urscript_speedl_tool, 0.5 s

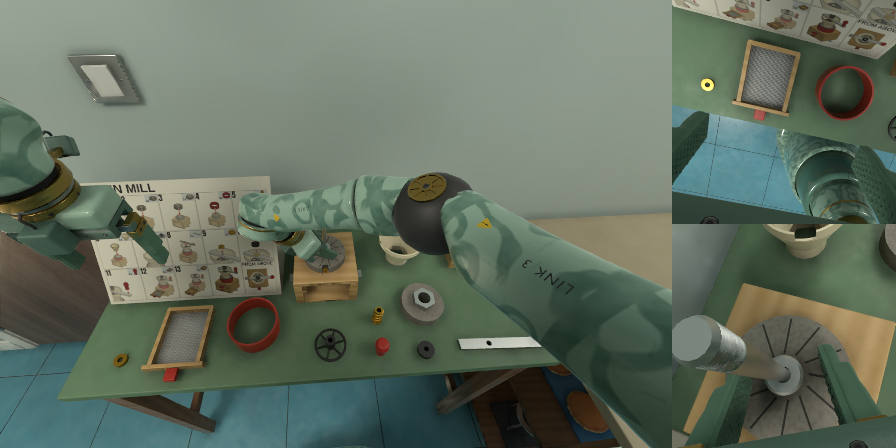R -27 504 398, 49 81 33, 55 0 -83, 52. L -316 320 233, -1 100 9, 100 0 8, 110. Base. Camera 1436, 0 73 68, 100 0 0

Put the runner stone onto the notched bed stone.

speedl(in_tool([-0.004, 0.038, -0.091, -0.03, 0.00, 0.04]), a=5) # right
rq_move(135) # right
speedl(in_tool([0.000, 0.000, 0.000, 0.00, 0.00, 0.00]), a=5) # left
rq_move(0) # left
set_base([0.000, 0.000, 0.000])
